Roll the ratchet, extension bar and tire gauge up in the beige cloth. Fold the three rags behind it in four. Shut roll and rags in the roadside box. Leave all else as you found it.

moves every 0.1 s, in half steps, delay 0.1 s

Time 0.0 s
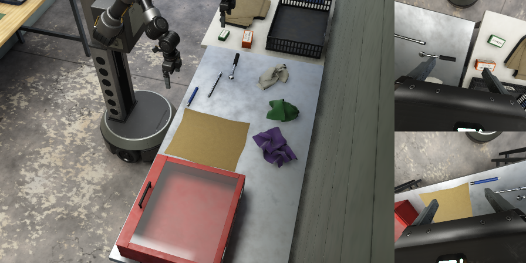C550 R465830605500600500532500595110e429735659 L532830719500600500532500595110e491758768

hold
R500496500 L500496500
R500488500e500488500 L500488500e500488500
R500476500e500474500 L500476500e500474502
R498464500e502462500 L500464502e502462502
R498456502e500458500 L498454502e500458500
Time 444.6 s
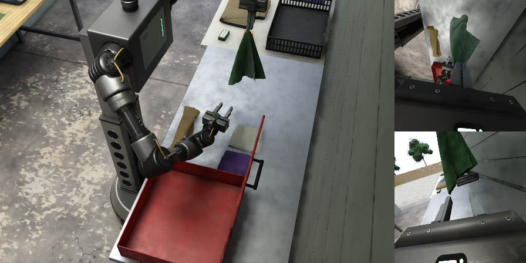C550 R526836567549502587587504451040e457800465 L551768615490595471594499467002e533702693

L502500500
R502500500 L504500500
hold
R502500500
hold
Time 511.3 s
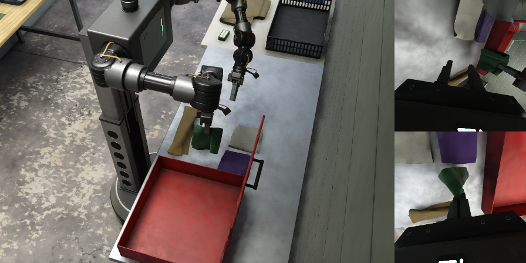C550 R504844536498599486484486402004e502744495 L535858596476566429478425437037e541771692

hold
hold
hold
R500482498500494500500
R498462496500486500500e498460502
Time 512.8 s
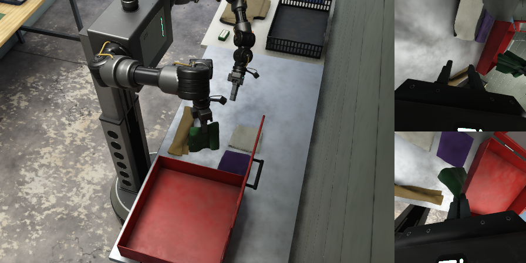C550 R500823518506598483533482407004e493719482 L535858596476566429478425437037e541771692

R484490426498472498500
R483492422496470498500
R485494422496470498500
R485496424496470498500
R485498424496472498500
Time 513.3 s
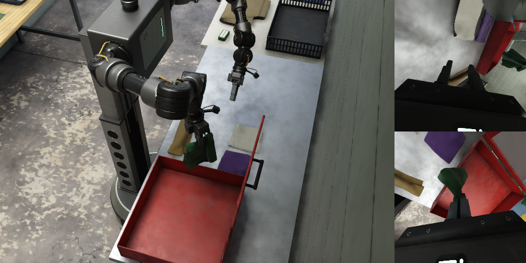C550 R496821499512598484556480420004e478719463 L535858596476566429478425437037e541771692

R485500422496472498500
R485504422496474498500
R483508422496476496500
R483510422496476496500
R483512420496474496500
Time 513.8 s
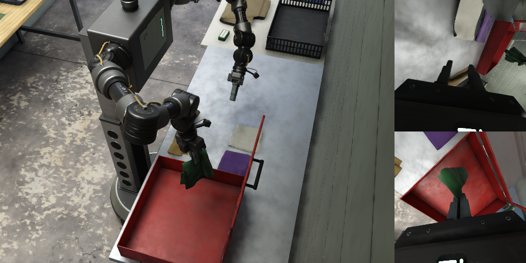C550 R492822478518597484573476436004e455724445 L535858596476566429478425437037e541771692

R483514422496474496500
R484516426496472496500
R488520437496472496500e406546474
R489526447496474496500e415548481
R488540453497478494500e429546488
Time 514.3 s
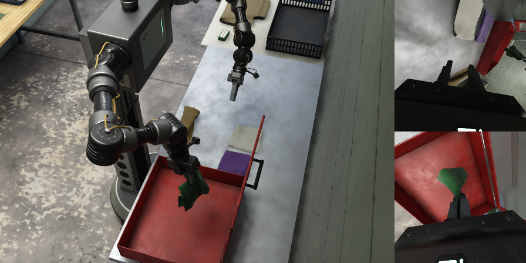C550 R488827459525596487585472456004e428734435 L535858596476566429478425437037e541771693

R488554455497484494500
R491562465497488494500
R494562477498490496500
R497552490498492496500
R500538496
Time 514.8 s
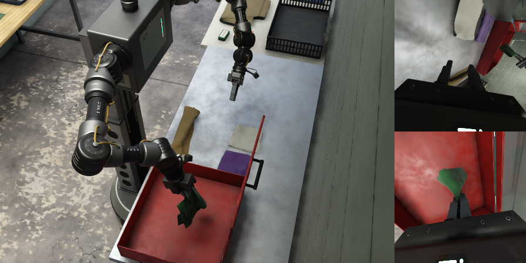C550 R485841450531594488589467468004e416744433 L535858596476567429478425437037e541771693

R500518500
R500504502500498498500
hold
hold
hold
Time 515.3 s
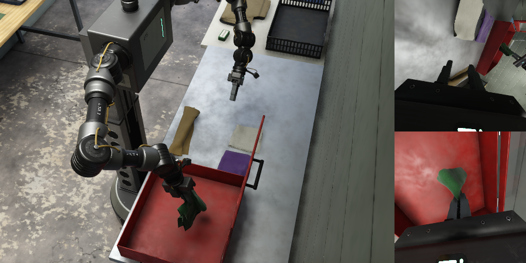C550 R485845450533594489589466469004e415747433 L535858596476566429478425437037e541771693

hold
hold
hold
hold
hold
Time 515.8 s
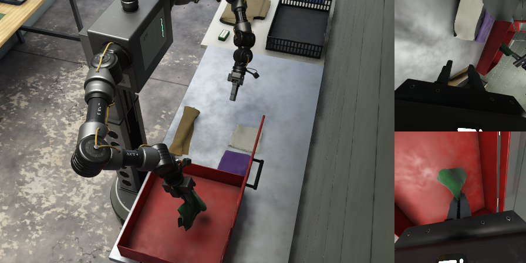C550 R485845450532594489589466469004e415747433 L535858596476566429478425437037e541771693

hold
hold
R575502474497500494500
R626514457495500486500
R556562485495500484500e532536505
R434614524494498481500e448558499
